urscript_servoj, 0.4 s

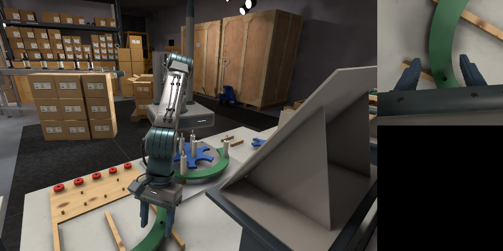R joints 13 68 -16 54 13 48 18, 733 -270 50, 15 -14 -98, -69 -72 0, 60. Torso joints 561. Base. Camera 1098 -338 470, -86 36 -36, 38 93 2
servoj([0.2349, 1.1886, -0.2787, 0.9506, 0.2265, 0.8356, 0.3101])
rq_move(116)
set_torso([0.561])
set_base([0.000, 0.000, 0.0000])

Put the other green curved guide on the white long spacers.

servoj([0.2370, 1.2144, -0.2745, 0.9469, 0.2291, 0.8120, 0.3108])
